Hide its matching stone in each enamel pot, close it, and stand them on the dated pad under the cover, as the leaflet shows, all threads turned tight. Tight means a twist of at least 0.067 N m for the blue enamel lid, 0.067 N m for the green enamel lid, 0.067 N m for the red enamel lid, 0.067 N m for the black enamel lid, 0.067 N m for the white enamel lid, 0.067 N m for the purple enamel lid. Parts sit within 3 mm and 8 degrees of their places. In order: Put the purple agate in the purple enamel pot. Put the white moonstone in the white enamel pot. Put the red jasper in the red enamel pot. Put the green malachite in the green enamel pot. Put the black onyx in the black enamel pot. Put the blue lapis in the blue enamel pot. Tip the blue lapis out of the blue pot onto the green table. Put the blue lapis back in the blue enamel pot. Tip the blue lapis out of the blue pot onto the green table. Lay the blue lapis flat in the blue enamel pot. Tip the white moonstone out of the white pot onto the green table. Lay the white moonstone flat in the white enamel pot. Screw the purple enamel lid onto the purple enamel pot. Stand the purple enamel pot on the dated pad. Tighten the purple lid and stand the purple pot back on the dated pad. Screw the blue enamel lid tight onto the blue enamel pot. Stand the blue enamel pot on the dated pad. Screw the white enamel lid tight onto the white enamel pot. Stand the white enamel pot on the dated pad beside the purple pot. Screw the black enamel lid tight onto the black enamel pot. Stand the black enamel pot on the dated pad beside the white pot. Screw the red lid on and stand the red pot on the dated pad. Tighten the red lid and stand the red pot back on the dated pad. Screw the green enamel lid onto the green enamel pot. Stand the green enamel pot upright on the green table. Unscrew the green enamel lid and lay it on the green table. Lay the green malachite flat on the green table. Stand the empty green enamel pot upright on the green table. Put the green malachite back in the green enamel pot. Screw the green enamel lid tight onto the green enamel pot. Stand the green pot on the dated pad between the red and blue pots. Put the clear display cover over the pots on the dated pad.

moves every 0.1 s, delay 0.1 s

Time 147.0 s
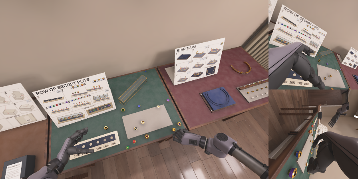C560 R568699291471561574405489471019t515523609i523570610m505544574r489540566l473538560e633614213 L443657270583543536548478415096t515512623i526395624m505394625r484394622l460398603e432641151 E483560

R501507539482513499500t500502500i500496500 L496481517509498501500
R501506543480518497500t500502500 L496480517510497501500
R501504547480522496500t500502500 L496478518510497500500
R500502548481526496500t500501500 L495477518510497500500
R498501548483529497500t500501499i500496498m500500499l500500499 L495475518511497500500
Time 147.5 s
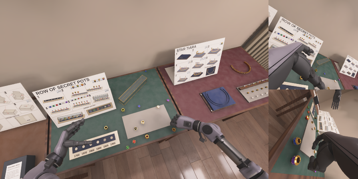C560 R569703313492584553401488504011t516528609i522564610m505544574r489540566l473538560e616634219 L441646280581537547552493415096t515512623i526395624m505394625r484394622l460398603e434645158 E483560

R495499547485532498500t500500499i500499500m500499500l500499500 L495474517511496500500
R493496546488533498500t500501500i500499500m500499500 L495473517511496500500
R490493545491534499500i500502501m500500501 L495472517512496500500
R488490543494534500500 L495473516511497500500
R487488540497533502500 L495474514511497500500
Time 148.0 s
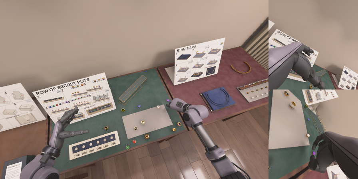C560 R567703334514594531415495553009t516529608i522562609m505543574r489540566l473537560e595646229 L438634288577528557557509418096t515512623i526395624m505394625r484394622l460398603e436647164 E483560

R486485537499531502500 L495475512510497500500
R486483533501529503500 L496476510510497500500
R484481532503528503500 L496476509509497500500
R485481527505524503500 L497479508508497500500
R487483522505520503500 L497482507507498500500
